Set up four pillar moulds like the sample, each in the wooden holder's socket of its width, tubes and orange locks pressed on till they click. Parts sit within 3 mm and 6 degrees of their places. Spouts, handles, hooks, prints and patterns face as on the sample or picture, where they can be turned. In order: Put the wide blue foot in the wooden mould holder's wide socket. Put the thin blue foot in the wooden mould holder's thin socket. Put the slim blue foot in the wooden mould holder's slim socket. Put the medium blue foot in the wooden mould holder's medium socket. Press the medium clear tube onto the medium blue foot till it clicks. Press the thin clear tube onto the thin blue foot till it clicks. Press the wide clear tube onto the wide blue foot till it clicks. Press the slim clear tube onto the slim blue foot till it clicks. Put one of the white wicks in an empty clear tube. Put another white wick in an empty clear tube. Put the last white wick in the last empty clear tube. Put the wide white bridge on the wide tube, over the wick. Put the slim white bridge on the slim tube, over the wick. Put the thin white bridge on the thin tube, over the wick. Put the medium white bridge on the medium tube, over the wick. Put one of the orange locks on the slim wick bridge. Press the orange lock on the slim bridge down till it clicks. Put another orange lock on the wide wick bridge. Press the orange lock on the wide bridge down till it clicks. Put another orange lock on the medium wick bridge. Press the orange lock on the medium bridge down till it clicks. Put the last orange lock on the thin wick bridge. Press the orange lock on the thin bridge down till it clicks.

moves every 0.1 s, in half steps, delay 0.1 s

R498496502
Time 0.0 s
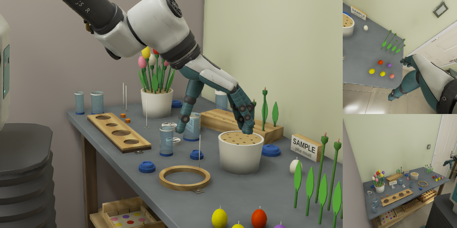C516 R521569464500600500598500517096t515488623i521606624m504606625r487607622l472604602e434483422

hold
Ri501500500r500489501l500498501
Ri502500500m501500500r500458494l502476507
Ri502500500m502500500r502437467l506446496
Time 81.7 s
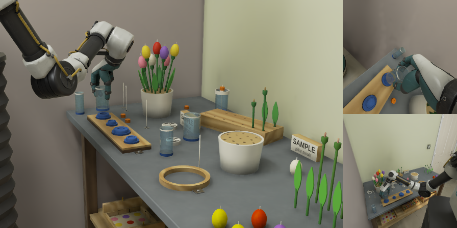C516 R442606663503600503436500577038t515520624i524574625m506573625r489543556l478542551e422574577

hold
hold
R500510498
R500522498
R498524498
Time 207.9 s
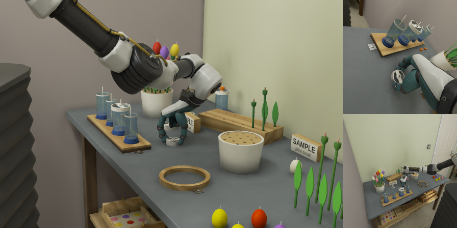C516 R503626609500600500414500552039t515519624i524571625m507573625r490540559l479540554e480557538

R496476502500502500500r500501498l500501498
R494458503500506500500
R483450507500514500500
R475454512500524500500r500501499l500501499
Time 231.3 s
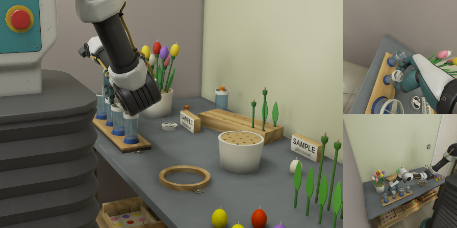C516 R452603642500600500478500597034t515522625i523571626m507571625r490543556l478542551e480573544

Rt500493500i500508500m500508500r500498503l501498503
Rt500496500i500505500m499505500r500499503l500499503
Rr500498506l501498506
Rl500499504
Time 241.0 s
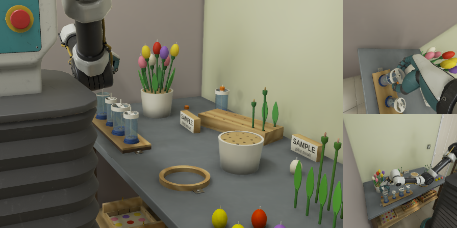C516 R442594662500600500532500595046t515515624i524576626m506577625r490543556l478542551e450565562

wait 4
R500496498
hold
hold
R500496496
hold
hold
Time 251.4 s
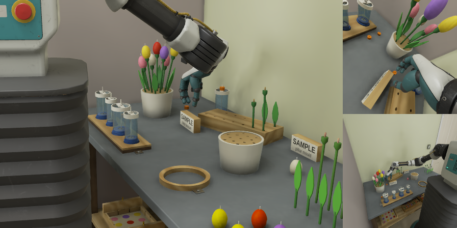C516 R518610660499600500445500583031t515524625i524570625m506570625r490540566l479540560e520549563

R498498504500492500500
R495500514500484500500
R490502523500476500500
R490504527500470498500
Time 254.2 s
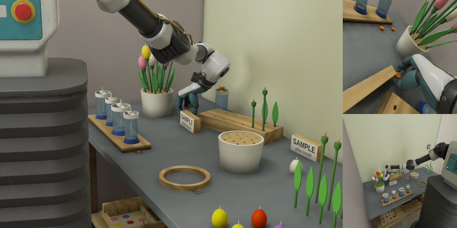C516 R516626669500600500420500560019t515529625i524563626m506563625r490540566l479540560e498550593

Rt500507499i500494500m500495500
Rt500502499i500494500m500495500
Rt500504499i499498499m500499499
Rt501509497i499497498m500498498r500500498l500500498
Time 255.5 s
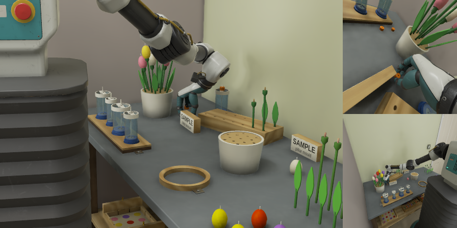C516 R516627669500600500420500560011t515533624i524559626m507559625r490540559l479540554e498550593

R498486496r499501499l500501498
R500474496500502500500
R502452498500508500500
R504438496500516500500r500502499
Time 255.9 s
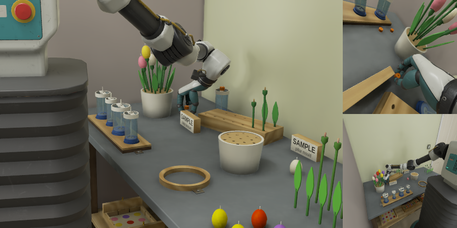C516 R516624669500600500421500561011t515533624i524559626m507559625r490541558l478541552e500551591

R505434490498522500500
R499438482498526502500
R492452473500528502500
R488464469502528502500
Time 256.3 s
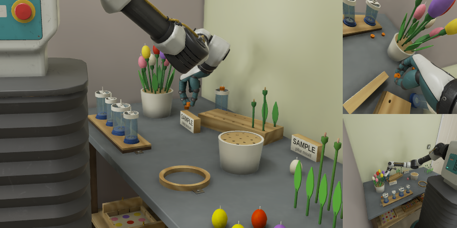C516 R517611667499600499432500574011t515533624i524559626m507559625r490543557l478541552e509553578

R485476469502524502500
R484482473500518502500
R489490483
R496494496500502502500
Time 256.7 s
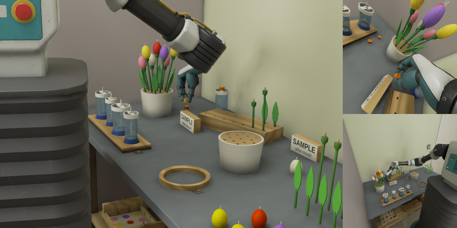C516 R514607661498600500444499583011t515533624i524559626m507559625r490543557l478541552e519549564

hold
hold
hold
hold
B500502497
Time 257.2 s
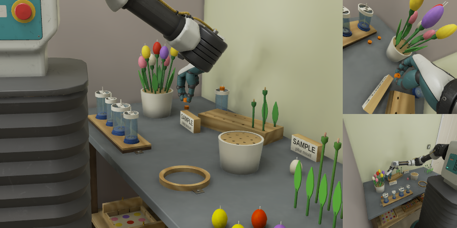C516 R514607661497600500445499583011t515533624i524559626m507559625r490543557l478541552e520549563

B501508487
B503517473
B505525459
B507532448
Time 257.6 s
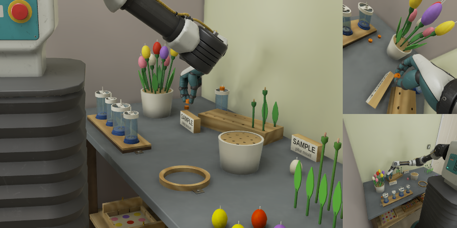C516 R517607657497600500448499585011t515533624i524559626m507559625r490543557l478541552e518549559

B509538438
B509542432
B510544428
B510543429
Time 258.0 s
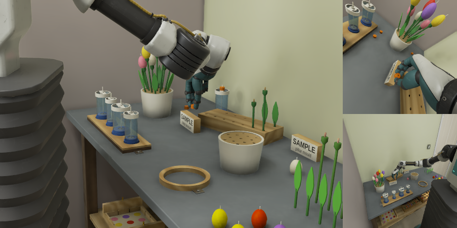C516 R520606636498600500464499593011t515533624i524559626m507559625r490543557l478541552e505549540

B510542430
R500500502 B509538436
B507533446
B505527456
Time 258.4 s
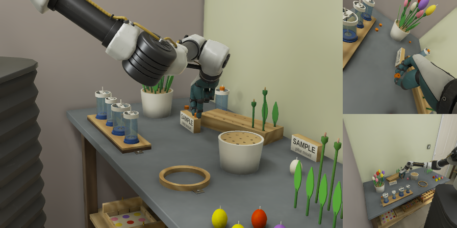C516 R522606613498600501485499599011t515533624i524559626m507559625r490543557l478541552e486549522

B504519468
B502510482
hold
hold
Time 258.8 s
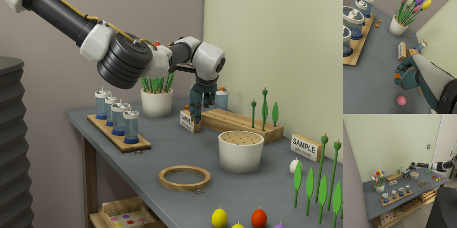C516 R520607601498600501495499600011t515533624i524559626m507559625r490543557l478541552e476549514

hold
hold
hold
hold
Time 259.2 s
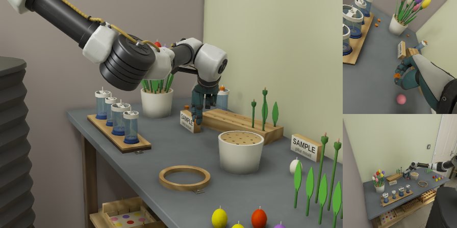C516 R521607601497600501495499600011t515533624i524559626m507559625r490543557l478541552e476549514

hold
hold
R486492505
R467488513498502498500
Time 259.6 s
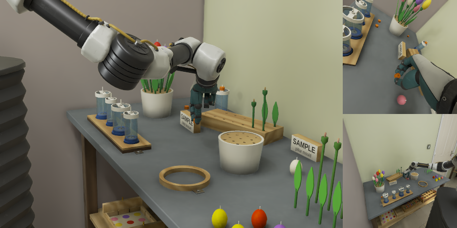C516 R521607601498600501495499600011t515533624i524559626m507559625r490543557l478541552e476549514

R444484522498504496500m499496498
R423482528498506496500
R410482527498508496500
R404482524498510498500
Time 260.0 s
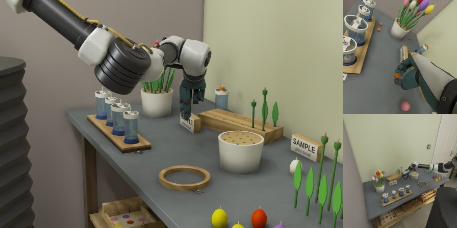C516 R510604605500600500497500600011t515533624i524559626m506559625r490543557l478541552e474551512

R404476518498516500500
R409466515498520500500
R411458505498524498500
R416454493498528500500
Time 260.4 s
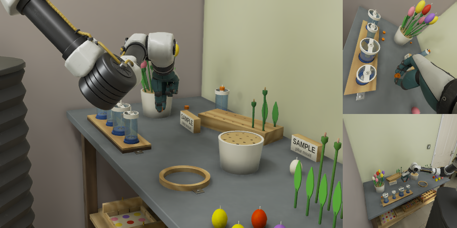C516 R491599609501600499509501600011t515533624i524559626m506559625r490543557l478541552e465560510

R422462476500530500500
R433476464502530502500
R453496466502522502500
R474512478502512502500
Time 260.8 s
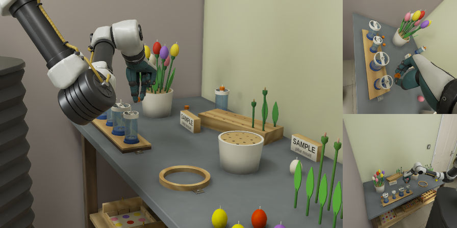C516 R475592605501600499530501596011t515533624i524559626m506559625r490543557l478541552e455568507

R489512491
hold
hold
hold
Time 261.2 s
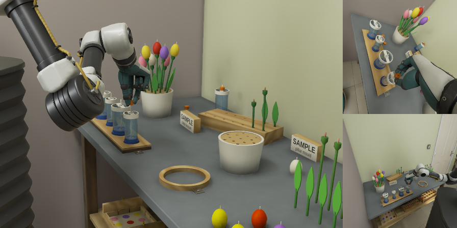C516 R471594602500600500535500594011t515533624i524559626m506559625r490543557l478541552e451569503

hold
hold
hold
R498500504
R500500506
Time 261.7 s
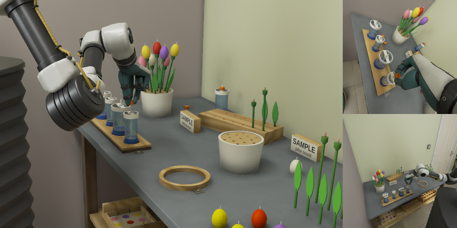C516 R471594602500600500535500594011t515533624i524559626m506559625r490543557l478541552e451569503

hold
hold
hold
R500506500502500502500
R500514498504500502500
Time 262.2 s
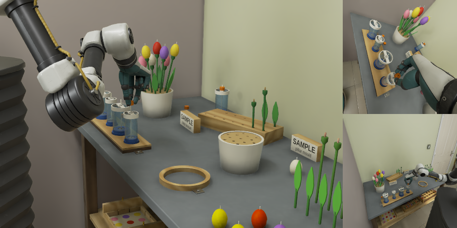C516 R472594602500600500535500594011t515533624i524559626m506559625r490543557l478541552e450570504

R500518500504500502500
R498518502
R498516502
R498516502
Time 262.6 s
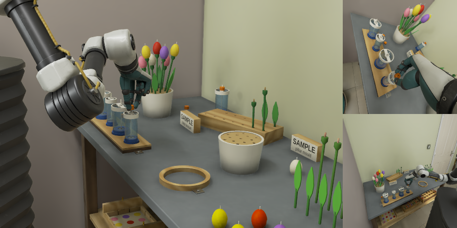C516 R472597602498600502535499594011t515533624i524559626m506559625r490543557l478541552e450569502

hold
hold
hold
hold
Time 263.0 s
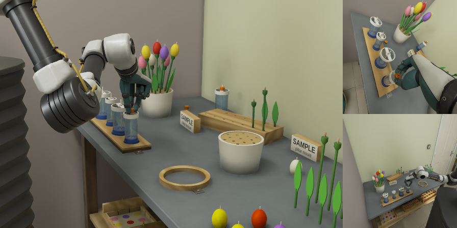C516 R472600602498600502535498594011t515533624i524559626m506558625r490543557l478541552e448570502

Rt500507498i499495498m500498499
R498500502t500503499i500498499m500499499
Rt500499500i500501500m500501500
Rt501498500i500503500m500503500
Rt501496500i500505500m500504500
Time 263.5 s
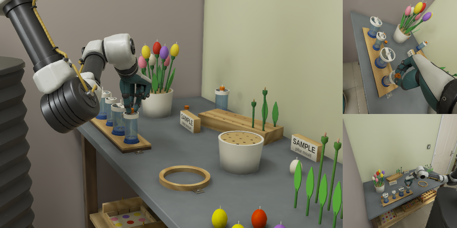C516 R472600602498600502535499594012t514532624i524559625m506559625r490543557l478541552e448570502

Rt500494500i500508500m500506500r500499502l500499502
Ri500505500r500498504
Rt500495500i500503500r500497504l500499505
Rm501501501r500498504
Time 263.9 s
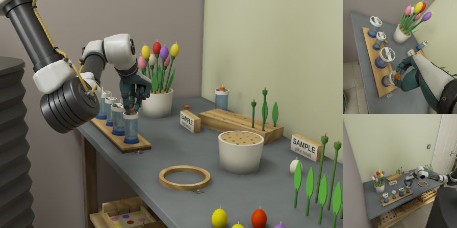C516 R472600602498600502535499594023t515528624i524566625m506565625r490541559l478540553e448570502

Rr500499503
Rm501501501l500500502
R498494502r500500502
R498486502r500501503l501499502
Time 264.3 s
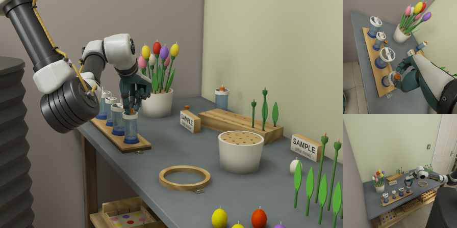C516 R472600602498600502535498594025t515526624i524567625m507565625r490539563l478540557e448570502

R498480502498500498500t500503500i500499500m499499500r500501502
R496480504496500496500t500501500m499500500
R496486504t500502500
Rm500501500
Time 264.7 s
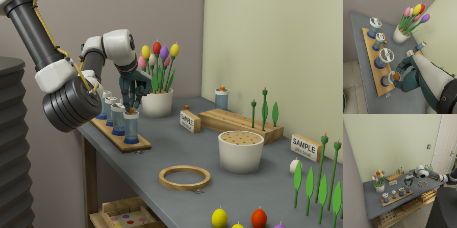C516 R472597602499600501535499594024t515527624i524566625m506566625r490540566l479539559e449570503

Ri500501500
hold
Rt500502500i498499500m499499500
Rt500511500i498493500m498492501
hold
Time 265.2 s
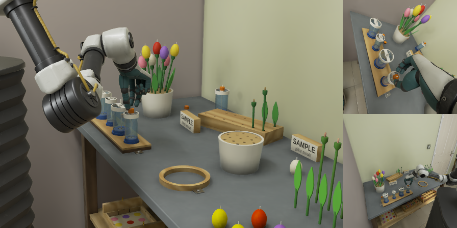C516 R472597602500600501535499594022t515528624i523566625m505566626r490540566l479539559e449570503

Ri499492500m499491500
Ri499492500m500494499
Ri499495500
hold
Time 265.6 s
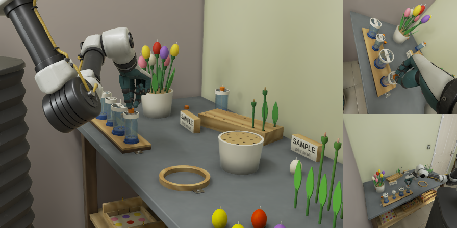C516 R472597602500600501535499594003t515538624i521556626m504556626r490540566l479539559e449570503

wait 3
R496504500
R496512498
R496514500
R496516500498500500500
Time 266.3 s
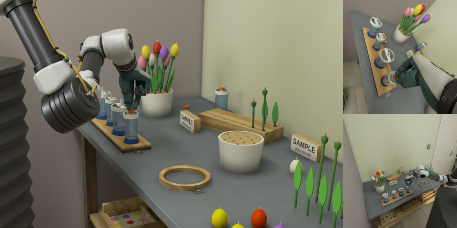C516 R471598602500600501535499594001t515538624i521554625m504555626r490540566l479539559e448571503

Rm500499499
R498514500t500499501i501500500
Rt500498501m500497498
hold
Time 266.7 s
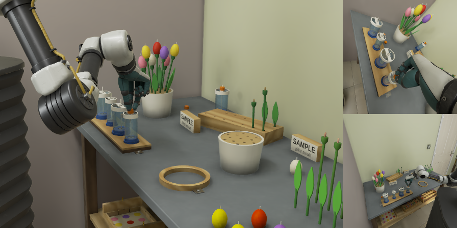C516 R471598602501600501534499594001t515539624i521554625m504555625r490540566l479539559e447571503

Rt500497501m500496498
Ri499500500m500499500
R498510500t500499500
R498504500t500500499i500501500m500501500
R500500500t500498500i501503500m500503500
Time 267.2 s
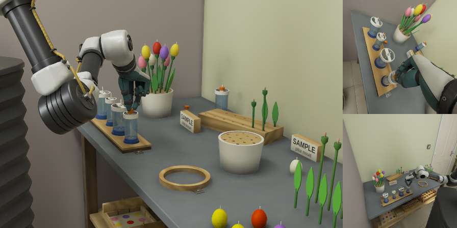C516 R471598602501600501534499594001t515538624i521554625m504555625r490540566l479539559e447571503

R500496502t500495500i500505500m500505500
R498490502t500487500i500513500m500512500
R498486502t500483500i501515500m501511500
R498478502t500489500i502510500m502509500
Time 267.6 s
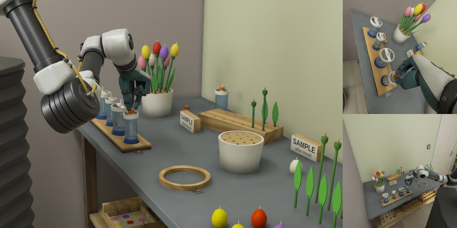C516 R472597602500600500534500594012t515534624i521560625m504561625r490540566l479539559e448571503

R498468502t500496500i502503500
R496472502
Rm501500500
R498496502
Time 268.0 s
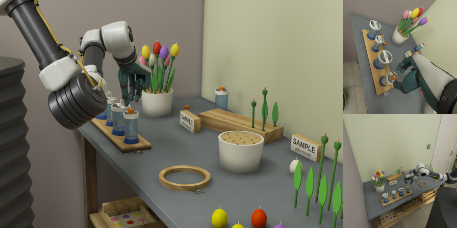C516 R471592602500600500534500594031t515523624i523569625m506569625r490540566l479539559e452568503

hold
hold
R511498509496496498500
R535496517490490497500
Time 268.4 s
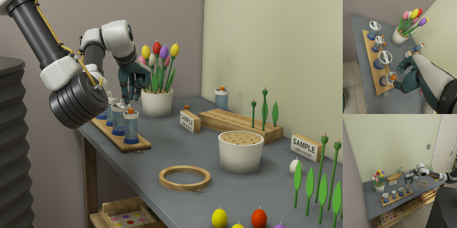C516 R471592601500600500534500594031t515524624i523569625m506569625r490540566l479539559e453568503

R560494523486482495500
R580496527483476493500
R589498519484470495500
R592500510486466497500
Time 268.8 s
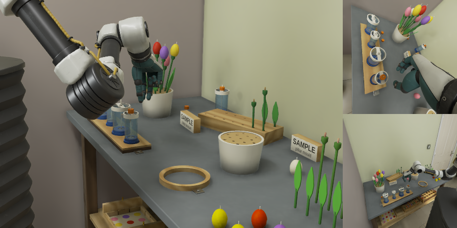C516 R483592605504600491523508597031t515524624i523569625m506569625r490540566l479539559e462563510

R591502491492468497500
R586506477496468500500
R583510463498472502500
R580512452498476504500
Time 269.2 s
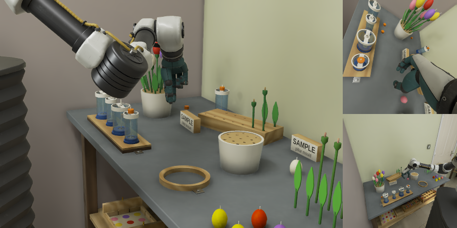C516 R503593604508599485500515599031t515524624i523569625m506569625r490540566l479539559e474551512

R575512446498480504500
R571512442498484504500
R569508439498486504500
R567504437498488504500
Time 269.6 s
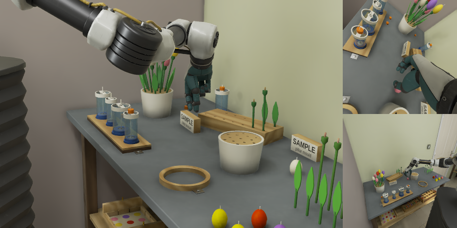C516 R520596592507598484484517597031t515524624i523569625m506569625r490540566l479539559e481538509

R569498437500490502500
R569492437500492502500
R559488445500494502500
R544488457502494500500
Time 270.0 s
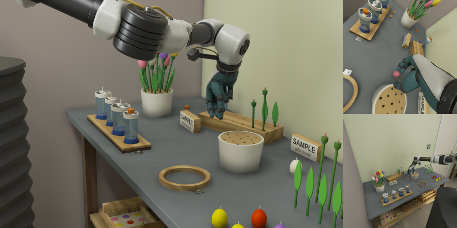C516 R536597579506599484476517596031t515524624i523569625m506569625r490540566l479539559e484531509

R526490474
R509492489
R498496498498500500500
hold
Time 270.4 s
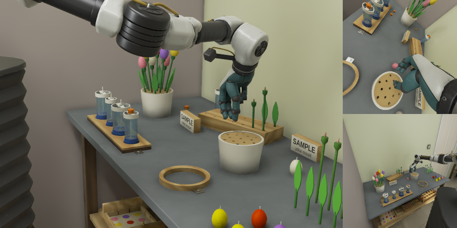C516 R543596573506599486474515595031t515524624i523569625m506569625r490540566l479539559e485530511

hold
R496496500
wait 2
R494494498
hold
